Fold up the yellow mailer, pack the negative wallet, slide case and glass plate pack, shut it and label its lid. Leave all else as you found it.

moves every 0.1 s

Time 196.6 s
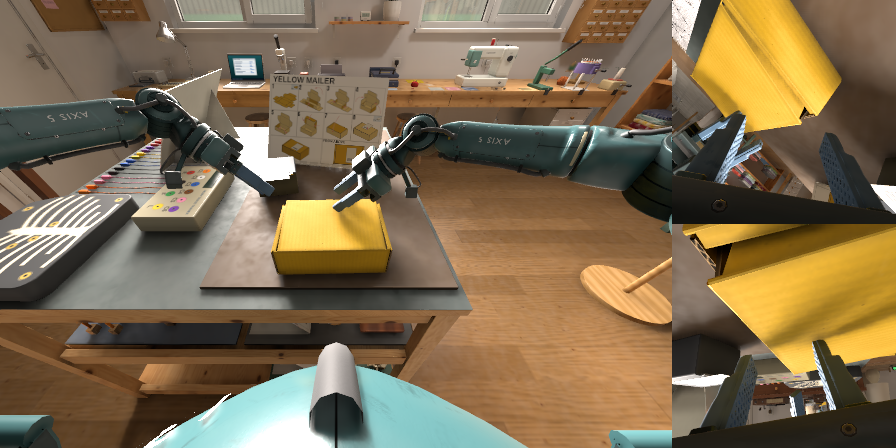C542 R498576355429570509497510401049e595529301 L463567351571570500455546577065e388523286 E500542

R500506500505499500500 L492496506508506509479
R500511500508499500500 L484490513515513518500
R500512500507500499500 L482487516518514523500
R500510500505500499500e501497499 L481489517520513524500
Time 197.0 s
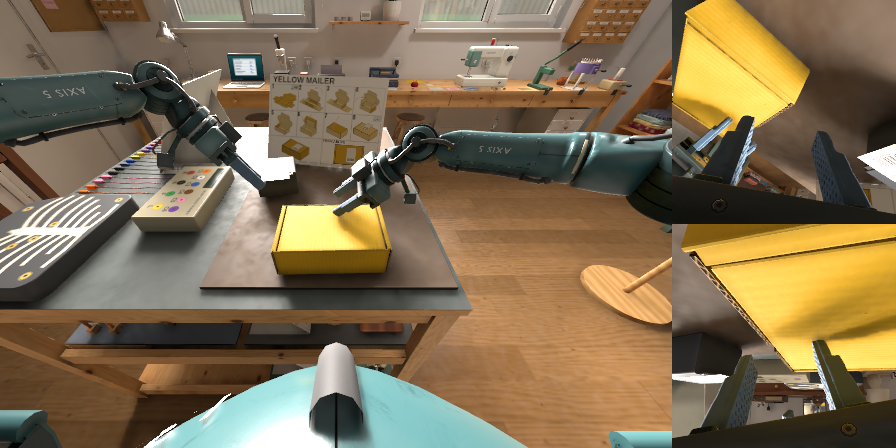C542 R498579355429569514498518402049e596530300 L458564356554584505459520589047e391517287 E500542

R500507500 L482490518521511524500
L484492521522509525500
R500503501 L491497524523506525500
R502495500500500499484 L498502525524503524500
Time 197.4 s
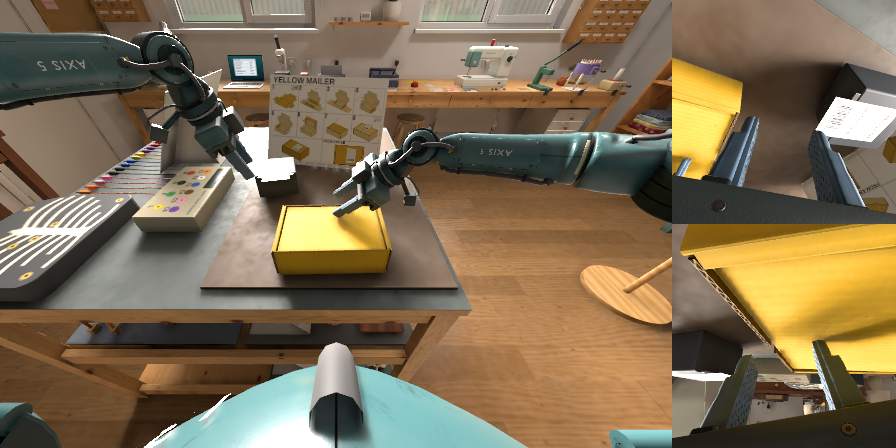C542 R498579355429569516498520402049e596529300 L451561364522593530473476593044e396508287 E500542

R513482498502497497500 L505508523524499522500
R525471496504494495500 L511510519524497520500e521489509
R529476491505490493500 L512509513520497515500e516501512
R526488486506487491500 L511510510514497510500e504523516
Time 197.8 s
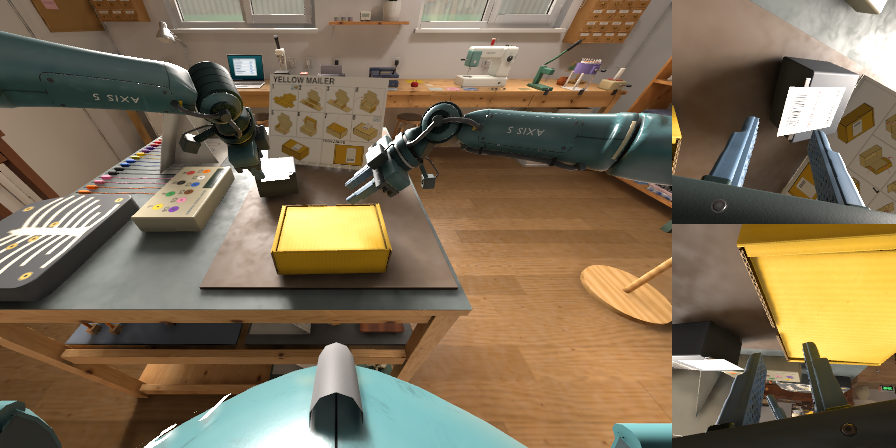C542 R507570352433573513508525403033e601525296 L455564373495580560483440579044e404503290 E500542

R525493484507486489500 L511509508512498508500e495550522
R531495480508484487500 L508508509509497505500e495556520
R541497471510479484500 L506508511505497502500e505535515
R550499464513474481500 L507509511
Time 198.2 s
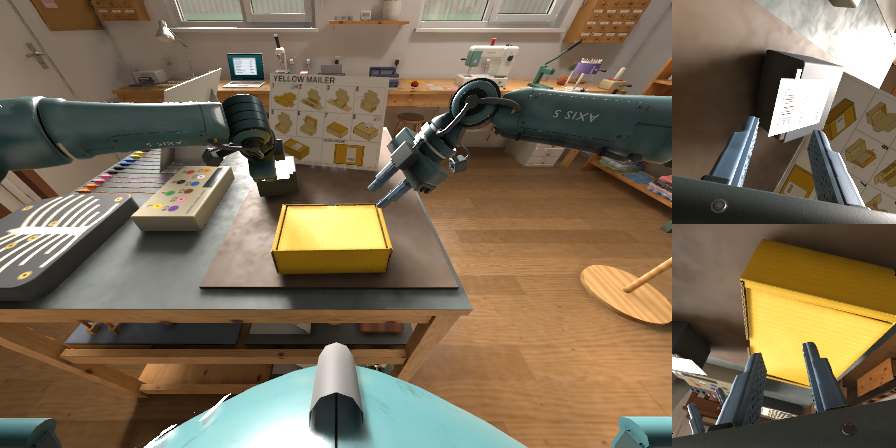C542 R522568343446584508538533413033e609521288 L459568377486571569486430570044e404522298 E500542

R555499461514471479500 L504508509
R557499460514470477500 L500508508
R558499459515470477500 L498508507
R559500458515470477500 L499507505
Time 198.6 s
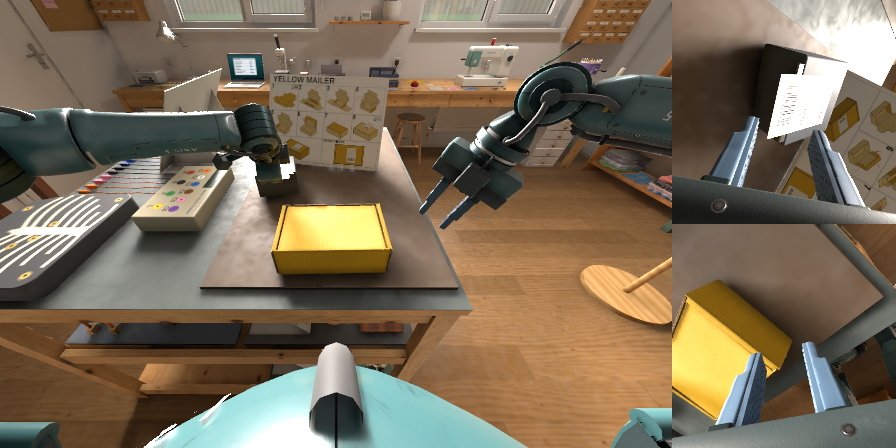C542 R546567326471595510580530448033e621521273 L459571380486571569486430570044e406524300 E500542

R559499459514470477500e527511451 L499503503
R559499460513471477500e525519447
R558499460512474480500e522531441
R557499461509481485500
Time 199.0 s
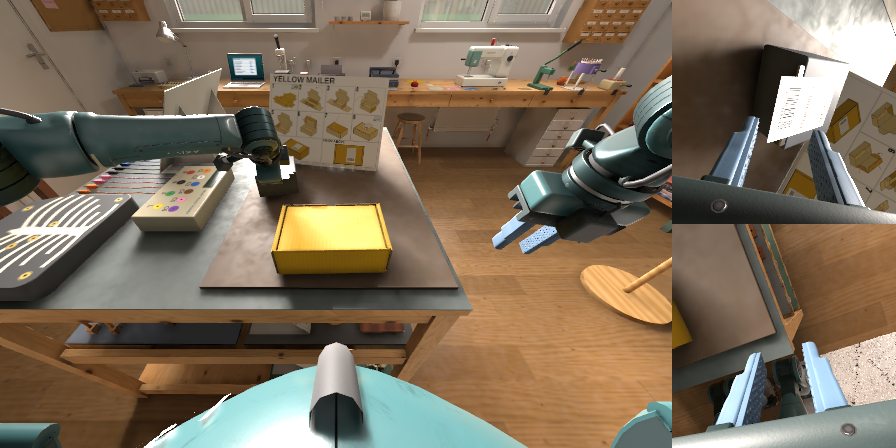C542 R572567308495597524599507491033e632530249 L459572381486571569486430570044e406525300 E500542

R555498462504491492500
R552498464
R549499465e493544450
R545499468e489534457
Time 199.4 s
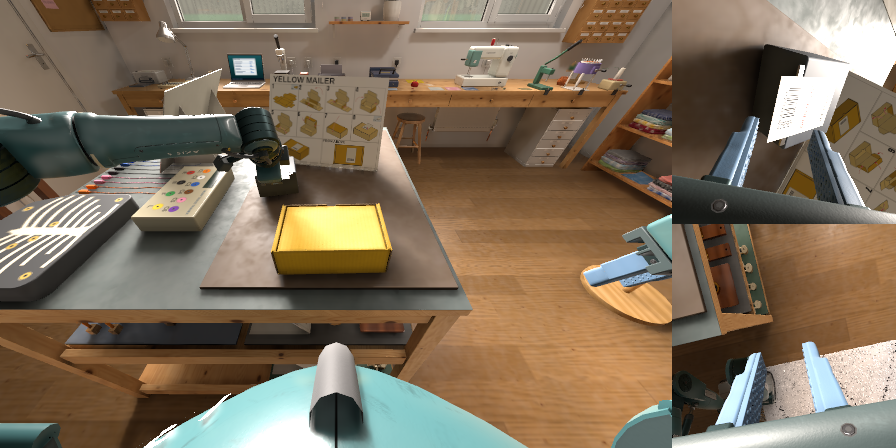C542 R595566292500596528600500500033e633550223 L459572381486571569486430570044e406525300 E500542

R542499470e487520458
R533499476e489508465
R517499488e494500483
R505500498e499499496
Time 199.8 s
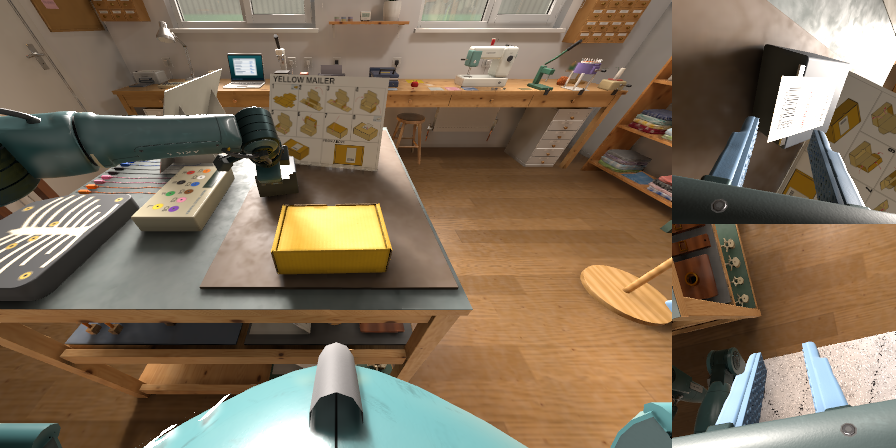C542 R608565283500596528600501500033e629556209 L459572381486571569486429569044e406525300 E500542

hold
hold
hold
hold
L500499500
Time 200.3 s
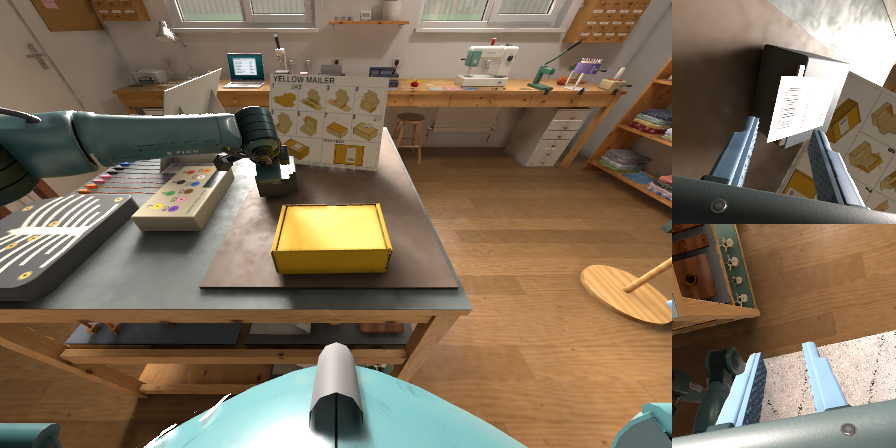C542 R609565283500596528600500499033e629555209 L459572381486571569486430570044e406525300 E500542

hold
hold
hold
L497510510500500500497
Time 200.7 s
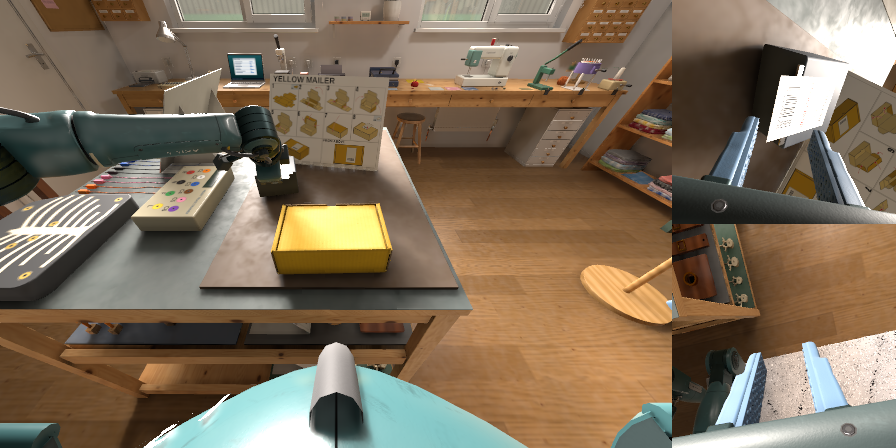C542 R608565283500596528600500499033e629555209 L459572382486571569486429569044e406525300 E500542

L494519519500499500489
L494520519
L497514514
L498508508
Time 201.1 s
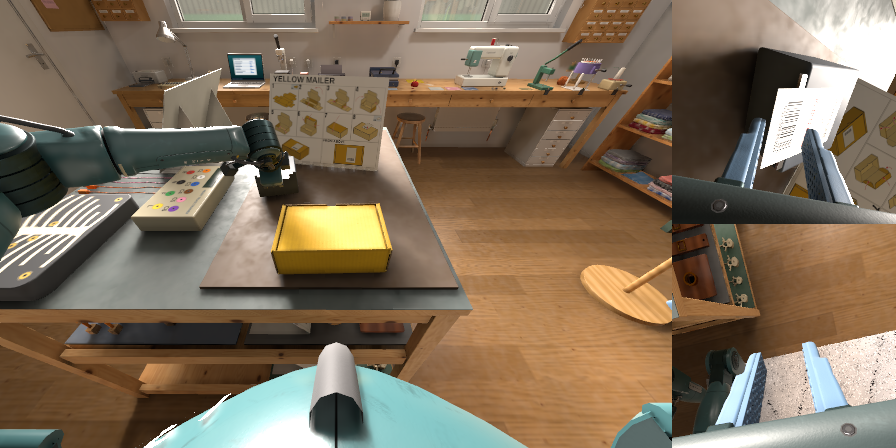C542 R608565283500596528600500499033e629555209 L457580389486571569485430569033e409529303 E500542

L499504504500500500482
L500499502
L500496502501501500475
R500500500 L500493504
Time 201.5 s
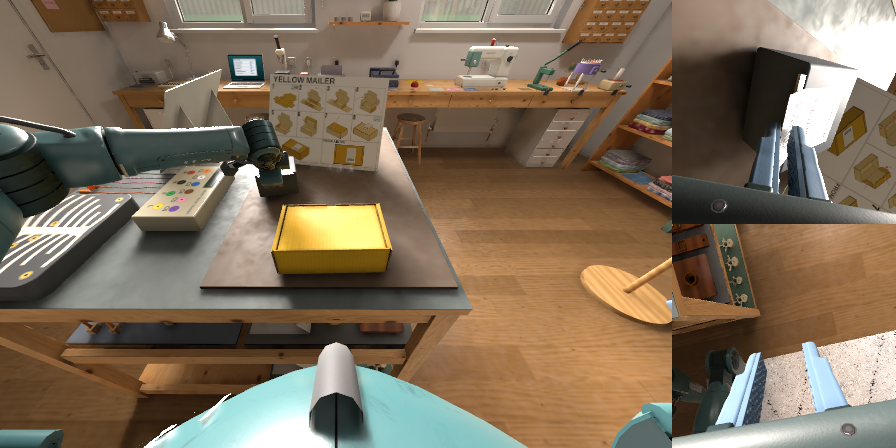C542 R608565283500596528600500499033e629555209 L457578390486571569486429569005e409530303 E500542

L499494507500500500500
L499498506
L500501503
L500500503
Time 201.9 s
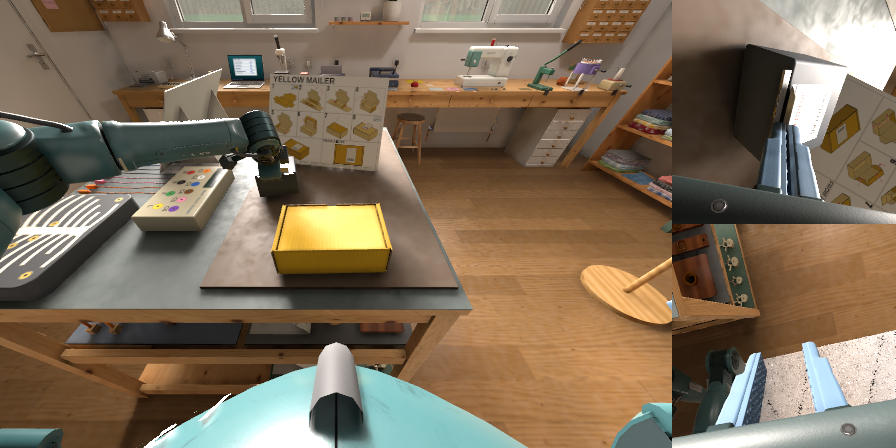C542 R608565283500596528600500499033e629555209 L457576391486571569485430570000e409528303 E500542

L500498503
L500491502
L500483501e501491499
L500478500e501487498
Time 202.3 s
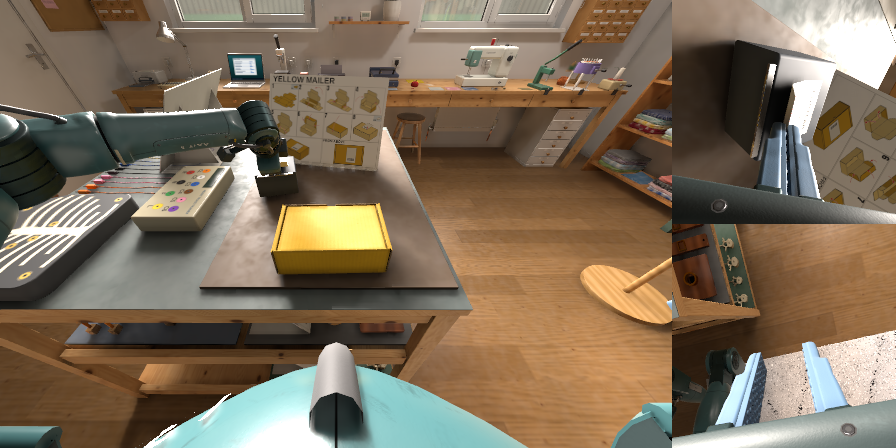C542 R609565283500596528600500499033e629555209 L456571392486571569486429569000e410527303 E500542

L500477497
L502475490
L504473482
L504472480
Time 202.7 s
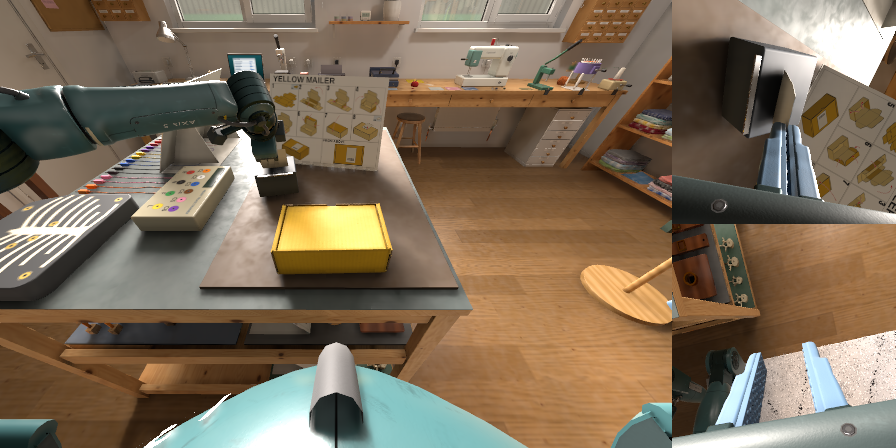C542 R608565283500596528600500499033e629555209 L458560386486571569486429569000e408521301 E500542

L503474483
L502484490
hold
L500500500
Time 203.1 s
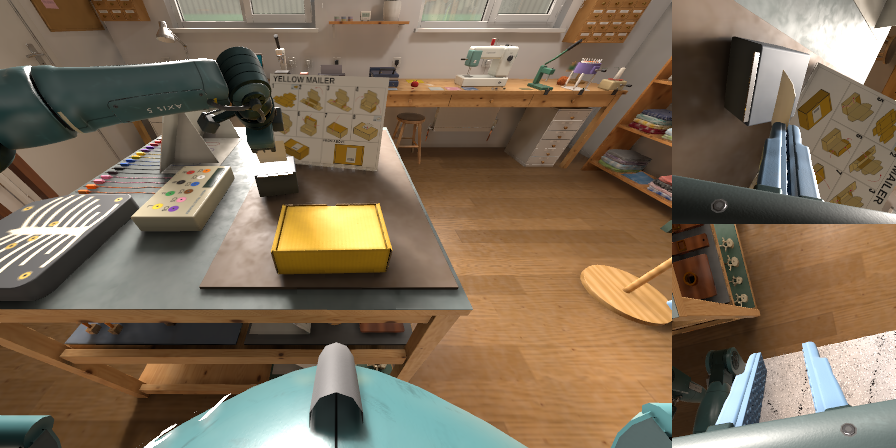C542 R608565283500596528600500499033e629555209 L458554382486571569486429569000e407518299 E500542

hold
L501500499500500501500
L504498495497504504500
L508496490493509508500
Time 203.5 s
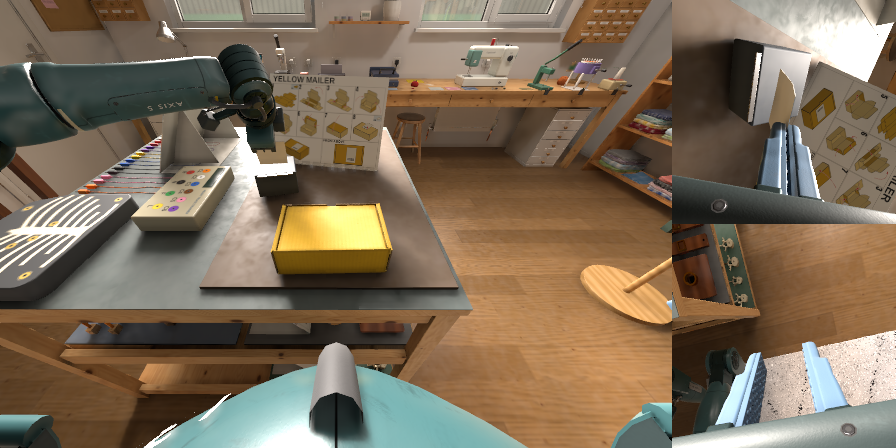C542 R608565283500596528600500499033e629555209 L459553381486573567492431572000e407517299 E500542

L510494486488515513500
L510495485483521518500
L511494485481525519500
L512494484480528518500e516487502
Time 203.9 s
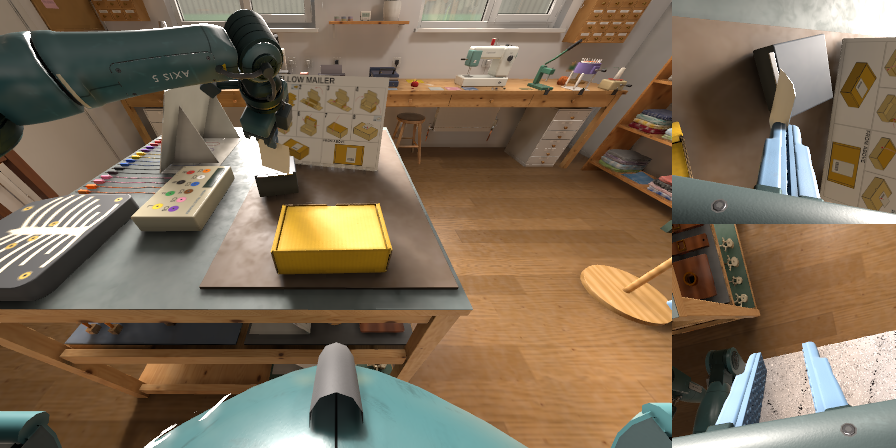C542 R608565283500596528600500499033e629555209 L464551374486584552533454582000e412513300 E500542

L512494483480531517500
L512494482480534516500
L513494482479536514500
L513494481479537513500
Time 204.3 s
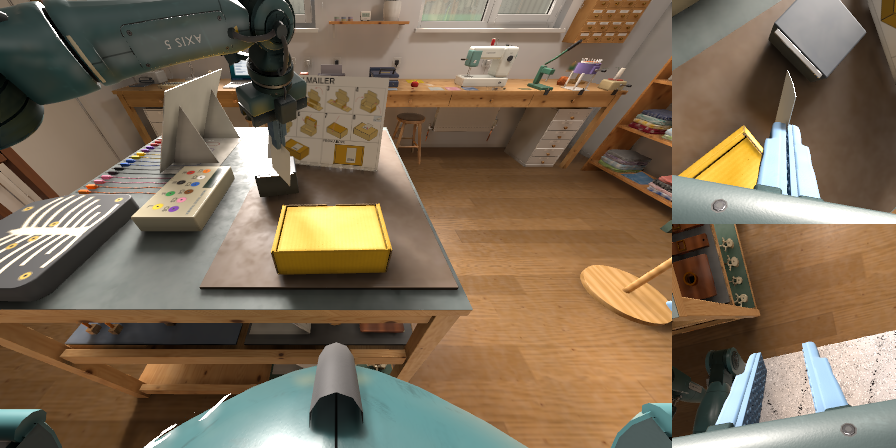C542 R608565283500596528600500499033e629555209 L470548366487594532579490560000e419509301 E500542

L514495481479539510500
L514496481479540508500
L514498480479542505500
L514499480480542501500
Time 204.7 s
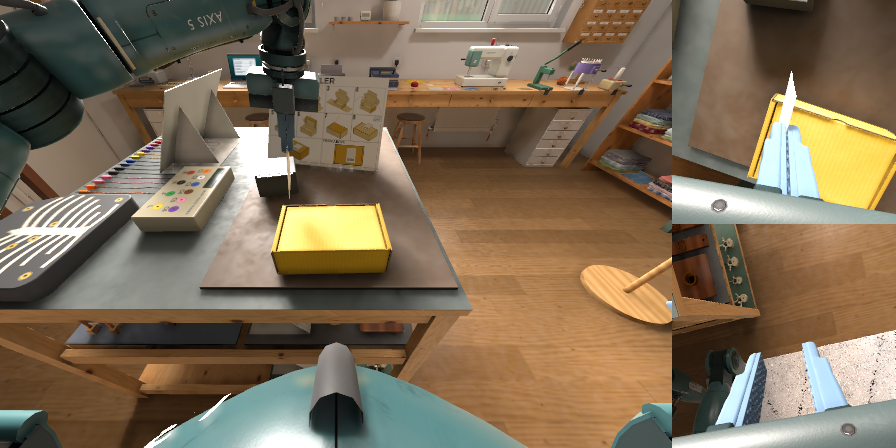C542 R608565283500596528600500499033e629555209 L476547358490599509599510503000e427509303 E500542

L514499480481542498500e514498502
L514499480482543496500e515492500
L514499480483542494500e514492499
L513501481484541492500e513494499
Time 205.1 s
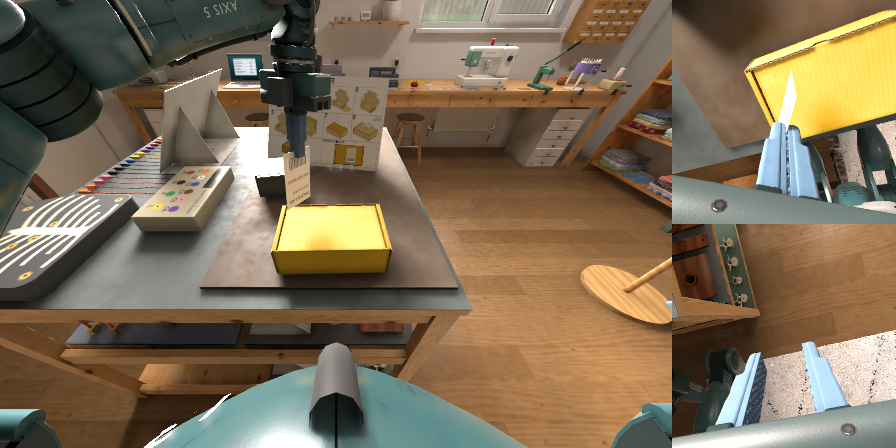C542 R608565283500596528600500499033e629555209 L482547349495599486581496441000e433508304 E500542

L513502482485540490500e512499501
L513503482486539489500e511501502
L513504482487537487500e509504503
L512503483488534486500e507504502
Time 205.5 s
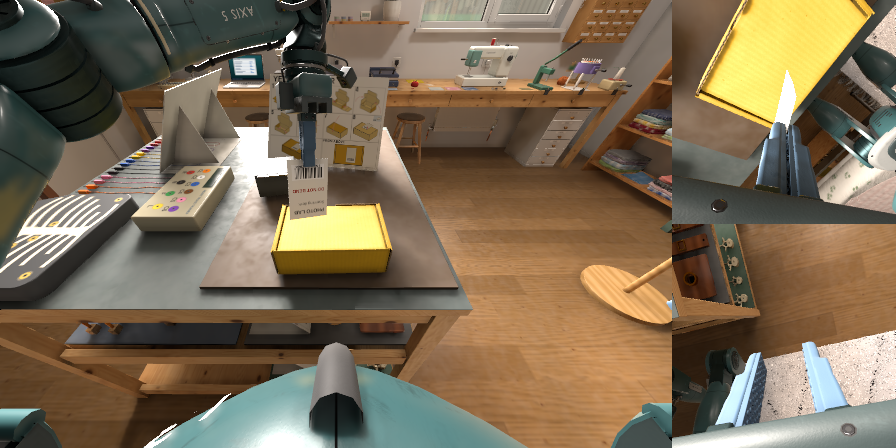C542 R608565283500596528600500499033e629555209 L488548341500595468533470411000e438508304 E500542

L512502484490530487500e506504502
L511502484492523490500
L510502485496512494500
L509503488499504498500
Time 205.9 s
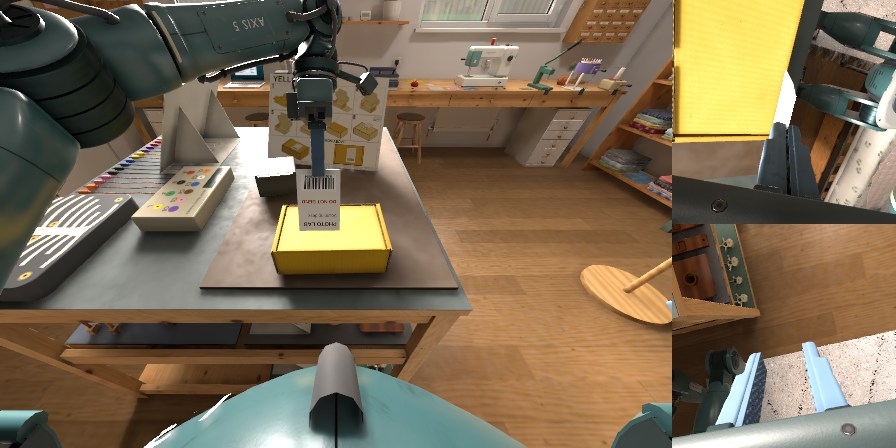C542 R608565283500596528600500499033e629555209 L493549334501591460503460409000e439510305 E500542

L505507493
L502512497
L500515500
L499513500
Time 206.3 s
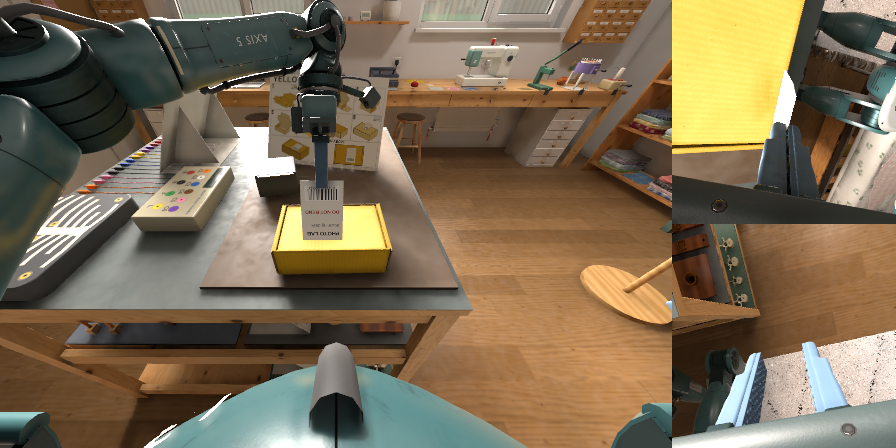C542 R608565283500596528600500499033e629555209 L494554333501591459503459409000e438511306 E500542

L500508500
hold
hold
hold
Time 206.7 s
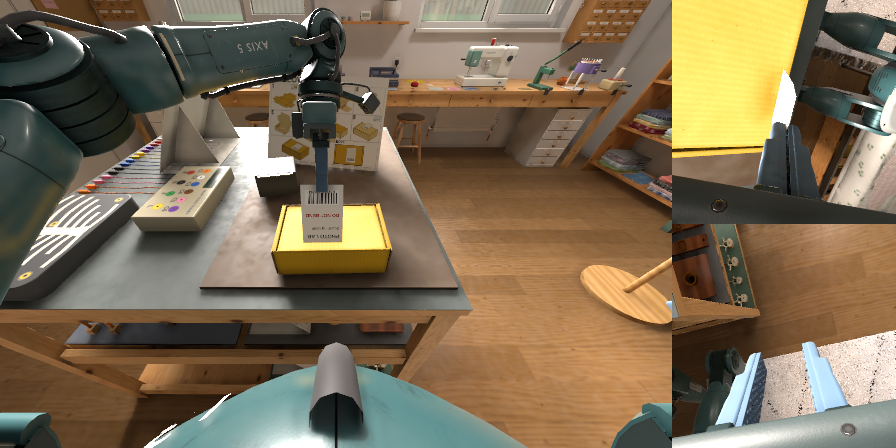C542 R608565283500596528600500499033e629555209 L494555333501591459503459409000e437512306 E500542

L500505500
L500509501
L499512506
L500512513
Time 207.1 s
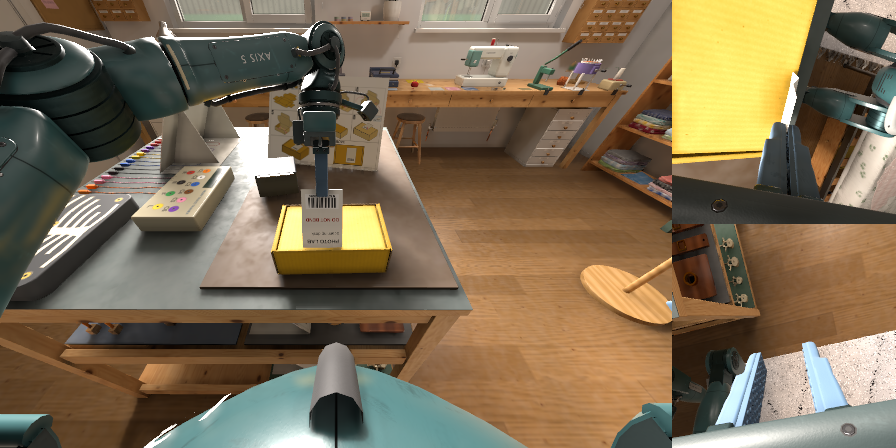C542 R608565283500596528600500499033e629555209 L493559335501591459503459409000e437514307 E500542

L500515519
L500518521
L499520518
L499521515
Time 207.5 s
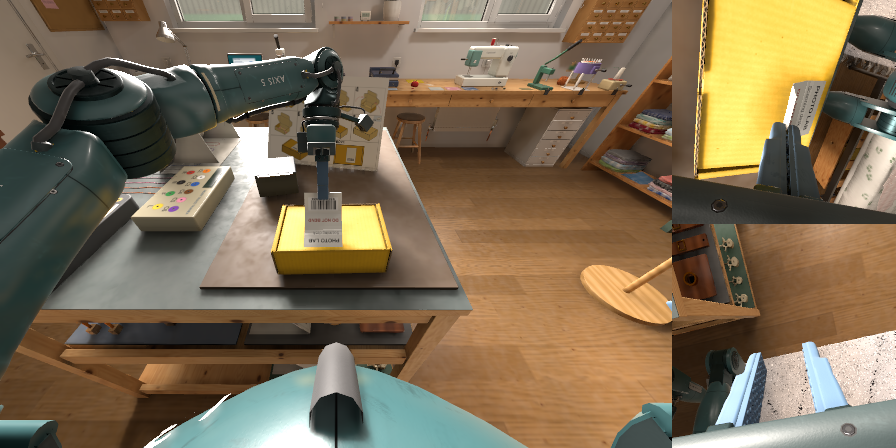C542 R608565283500596528600500499033e629555209 L493567343501591459503459409000e443519308 E500542

L500522511
L500521508
L500518505
L500516503
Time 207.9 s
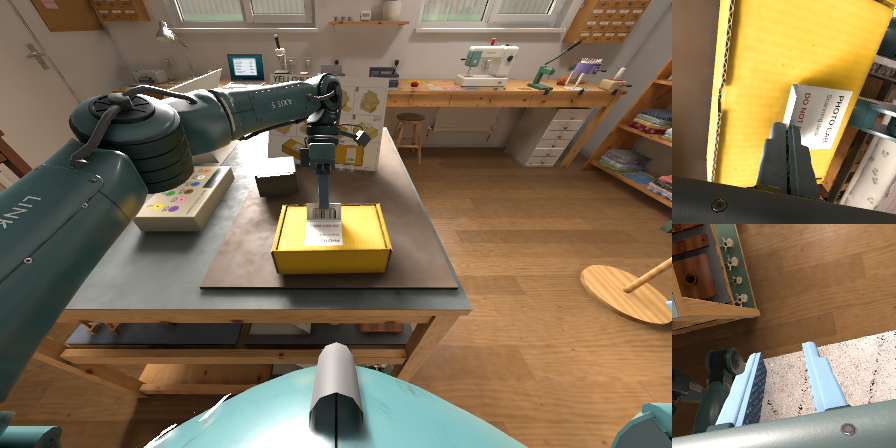C542 R608565283500596528600500499033e629555209 L493576346501591459503459409000e446525310 E500542

L500509502
L500506502500500500516
L500506503
L500505504503500500540
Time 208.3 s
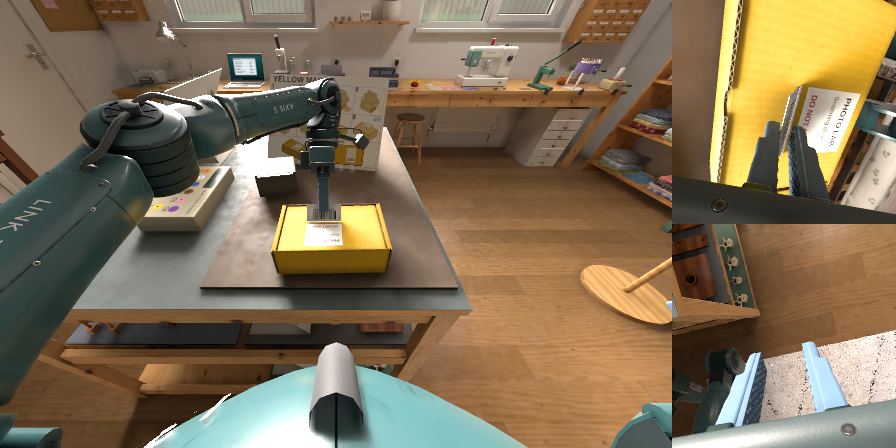C542 R608565283500596528600500499033e629555209 L493577347501591459503459409014e447526310 E500542

L500502501512500501534
L500499501522500501540e467473494
L499499499526500501538
L500499497526500500500
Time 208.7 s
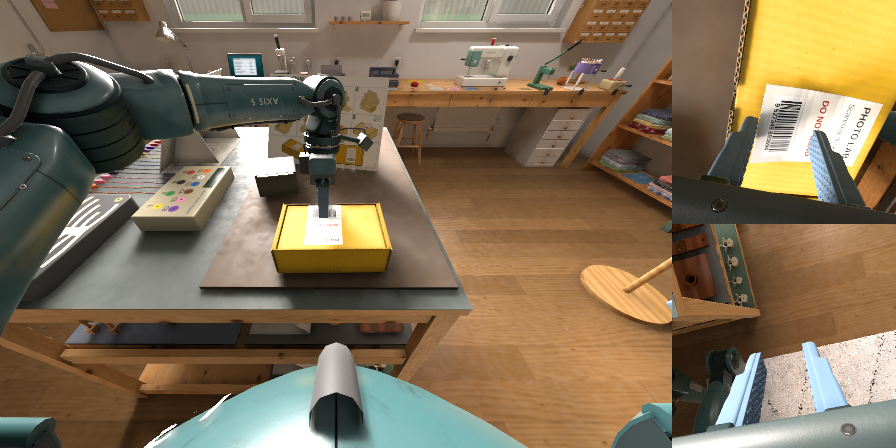C542 R608565283500596528600500499033e629555209 L493577347499599490503490401050e436518308 E500542

L501500497517500499500
L500500498506500500500
hold
hold
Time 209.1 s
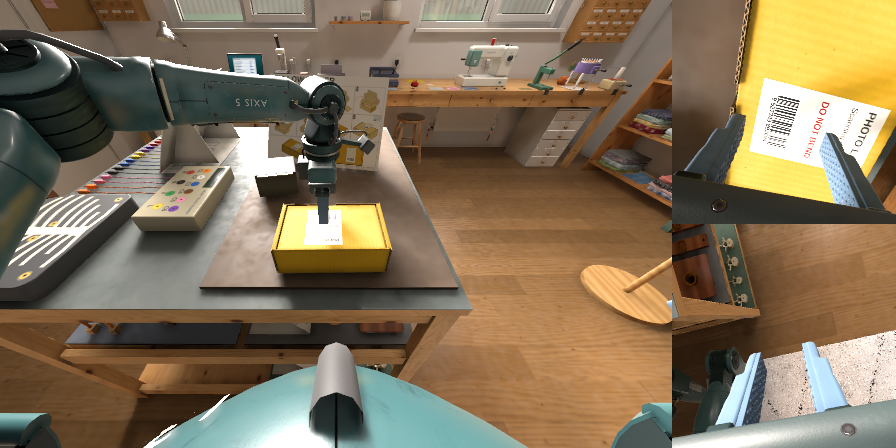C542 R608565283500596528600500499033e629555209 L493577346500600500503500400066e431513306 E500542

L501501498500501500460
L501503497
L500504496
L500503496
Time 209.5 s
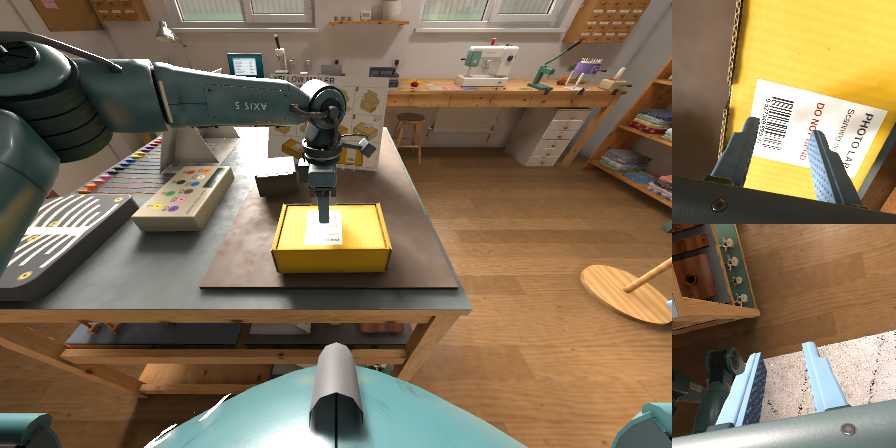C542 R608565283500596528600500499033e629555209 L493579345500600500502501400038e431514306 E500542

L501503496
L501504497
L500506498
L500507499
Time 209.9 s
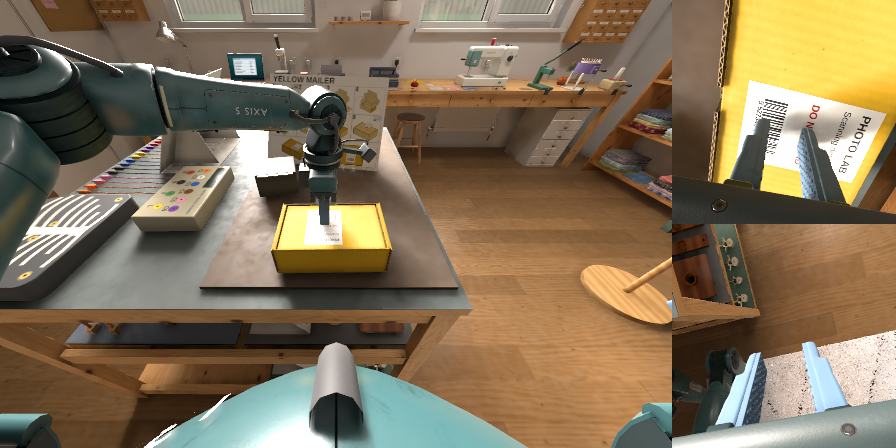C542 R608565283500596528600500499033e629555209 L494581344499600500502500400026e430514306 E500542

L500508500
L500508500
L500507500
hold
hold
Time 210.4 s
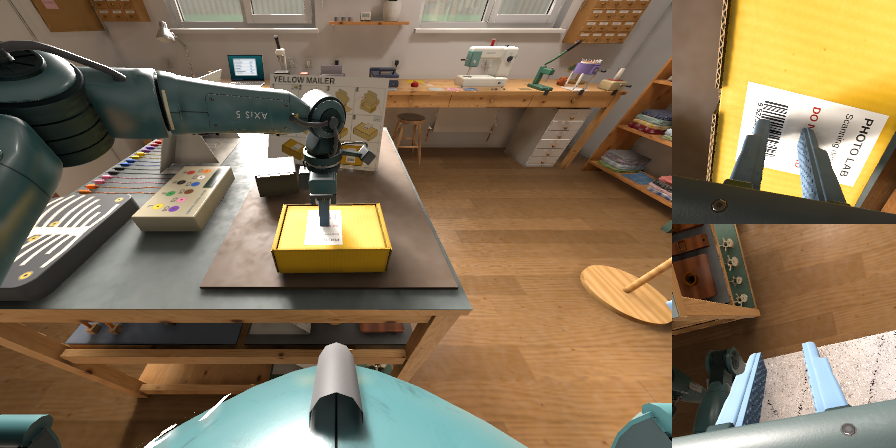C542 R608565283500596528600500499033e629555209 L494581344500600500502500400026e430515306 E500542

L500500500
L500493497
L501493482
L501498468
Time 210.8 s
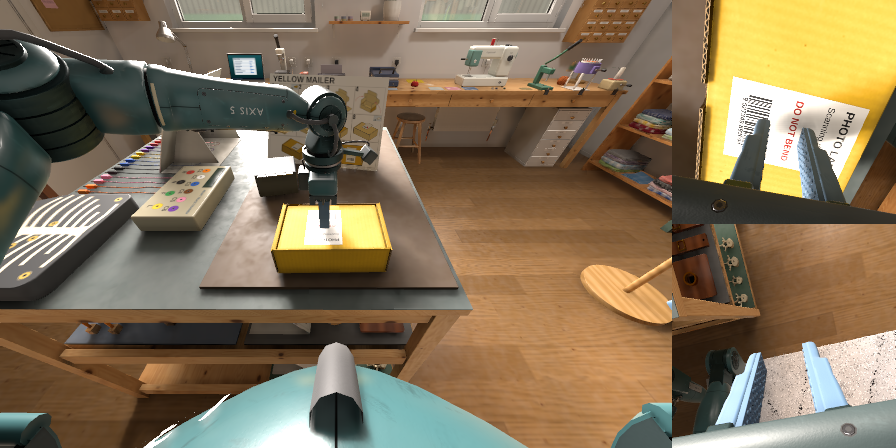C542 R608565283500596528600500499033e629555209 L494580338500600500502500400026e429513305 E500542

L500506476
L500510491
L500508499
L500506500
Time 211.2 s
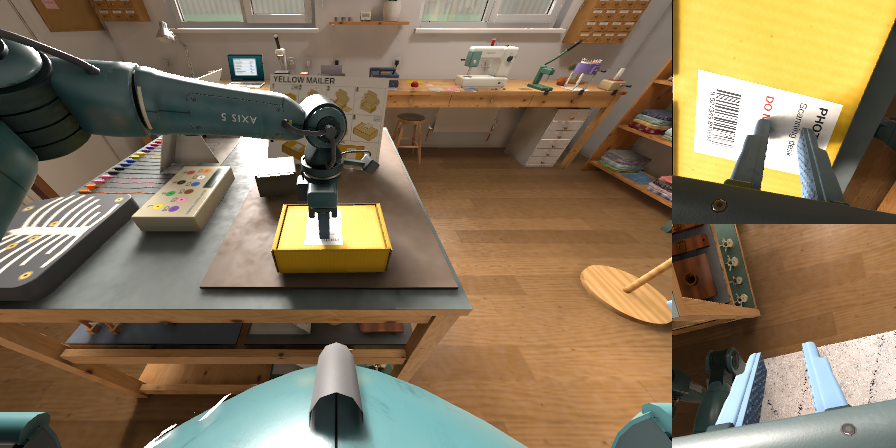C542 R609565283500596528600500499033e629555209 L494581334500600501502501400025e427513305 E500542

L500500500
L502495500
L512494501
L521499501e520498503
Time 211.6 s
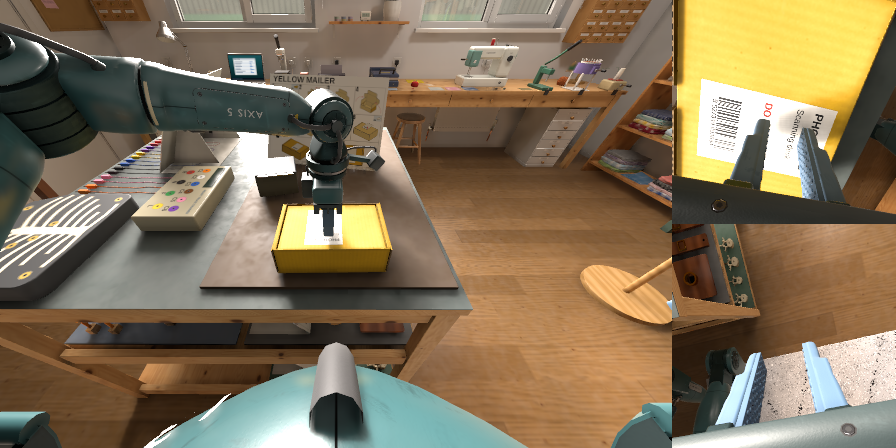C542 R609565283500596528600500499033e629555209 L497580334500600500502500400026e429512305 E500542

L516507500e516501503
L506510500e505503502
L500507500
L500506500
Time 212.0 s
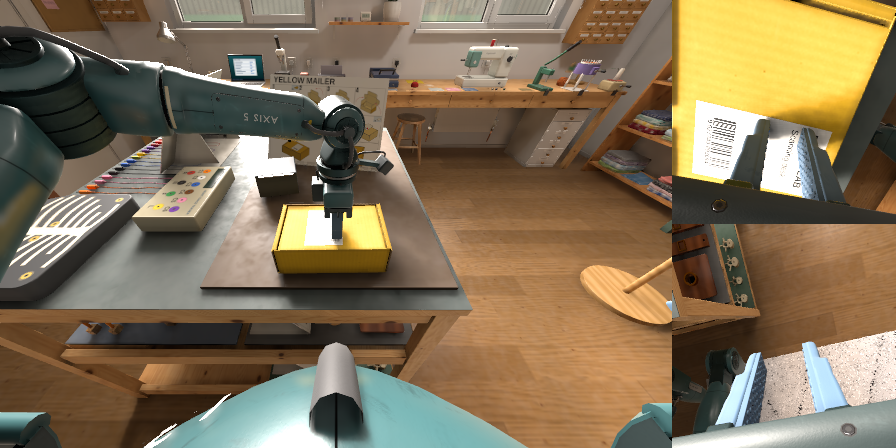C542 R609565283500596528600500499033e629555209 L500581334500600500502500400026e433513306 E500542

L500500500
L500495503
L500494519
L499499532
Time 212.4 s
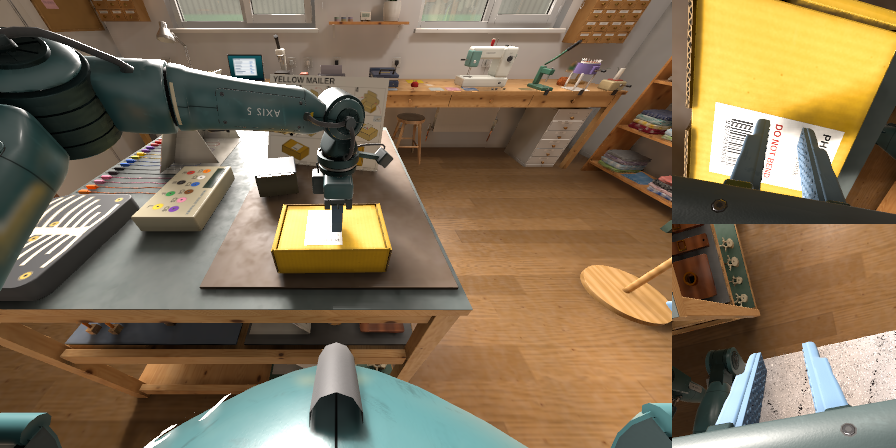C542 R608565283500596528600500499033e629555209 L500580340500600500502500400026e434513306 E500542

L499507524
L500510508
L500507501
L500505500
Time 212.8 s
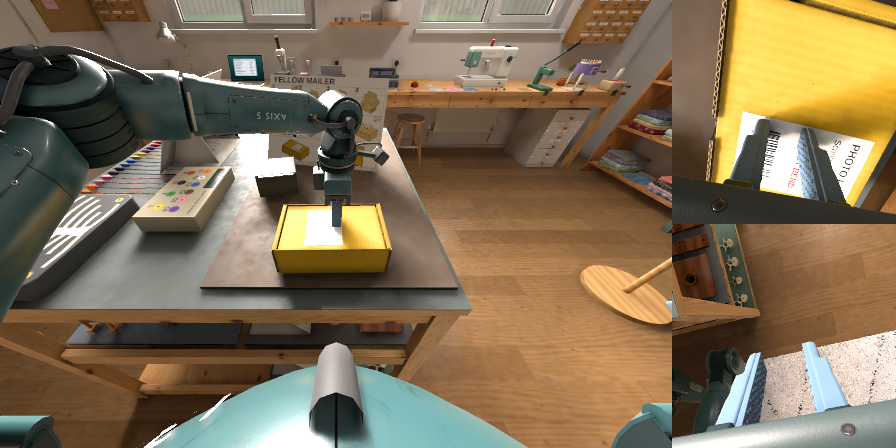C542 R609565283500596528600500499033e629555209 L500582344500600500502500400026e436516307 E500542

L500499500
L496493500
L476493500
L457498499
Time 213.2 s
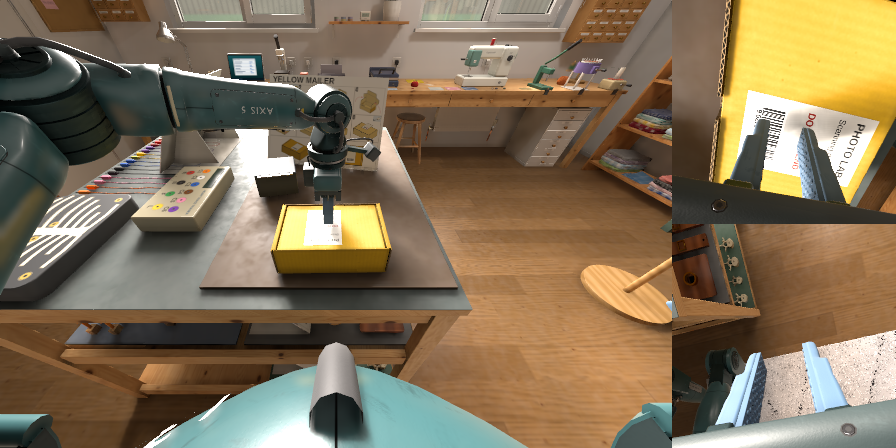C542 R608566283500596528600500499033e629555209 L493580344499600501502501400026e432514306 E500542

L467507499
L489510500
L500508500
L501505500
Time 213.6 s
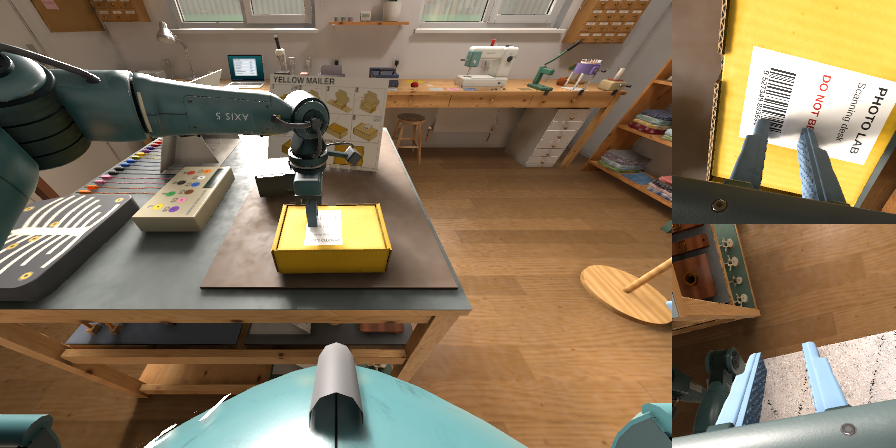C542 R608565283500596528600500499033e629555209 L487582344500600501502501400026e424515305 E500542

L501499500
L501493497
L502493482e494489494
L501499468e490489493
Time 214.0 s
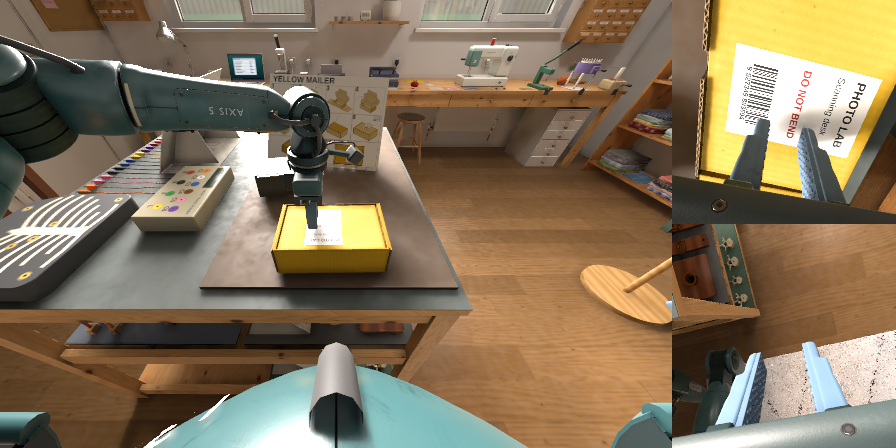C542 R608565283500596528600500499033e629555209 L487580338500600500502500400026e423513304 E500542

L500506476e492496496
L500510492e498502500
L500508500
hold
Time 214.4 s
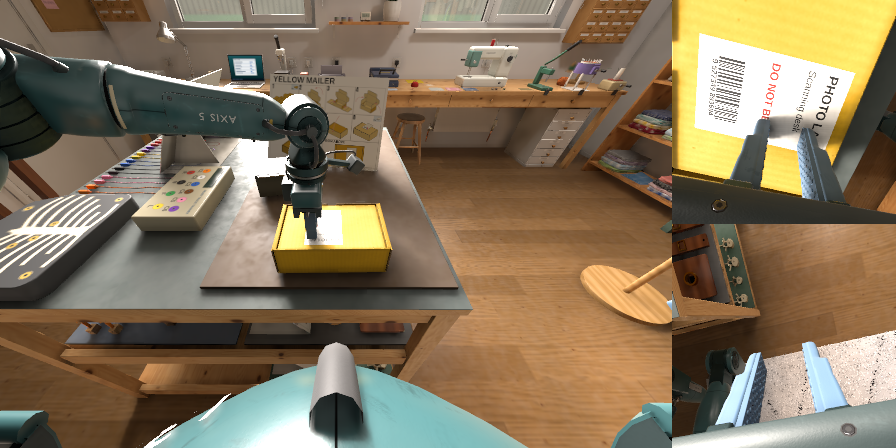C542 R608565283500596528600500499033e629555209 L487581334500600501502501400026e421512303 E500542

hold
L500492500
L500477500500500500540
L495465498500500500540
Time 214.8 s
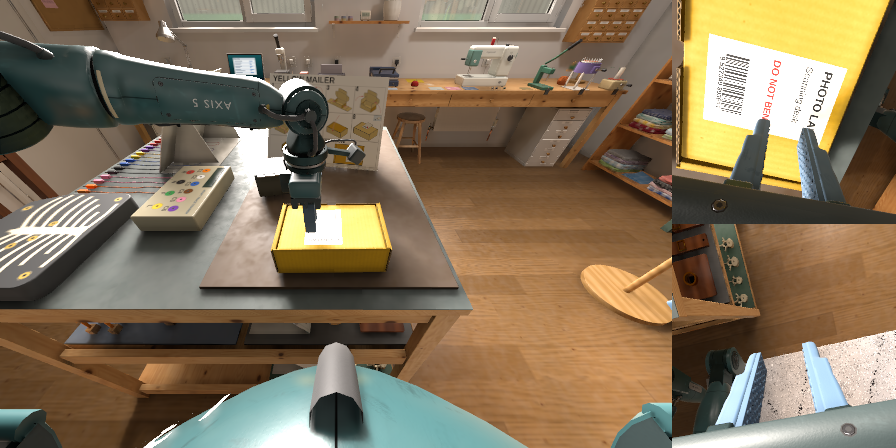C542 R608565283500596528600500499033e629555209 L487575334500600500502500400030e421510302 E500542

L487464493500500500540
L472472485500500500540
L459482479500500500540e459491477
L453488475500500500536e455495472
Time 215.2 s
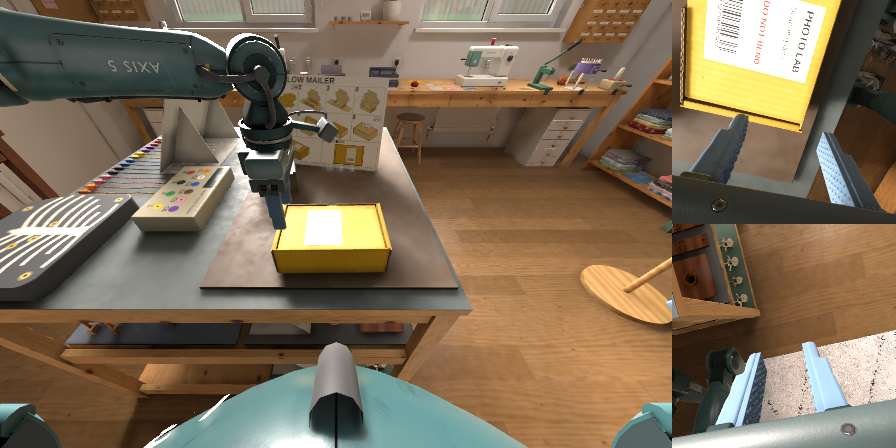C542 R609565283500596528600500499033e629555209 L473564327500600501502501400066e409505294 E500542

L452490474e455500469
L456492476e460505470
L462493480e467506473
L477496488
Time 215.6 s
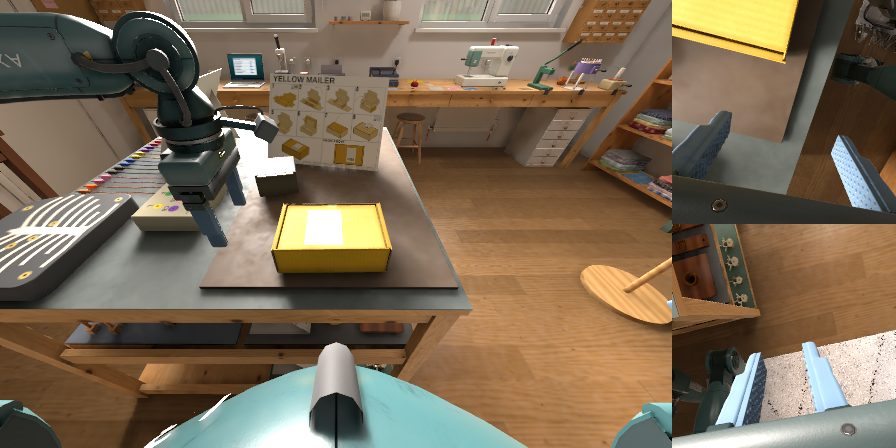C542 R609565283500596528600500499033e629555209 L456560317500600501502501400088e391506281 E500542

L492499496
hold
hold
hold
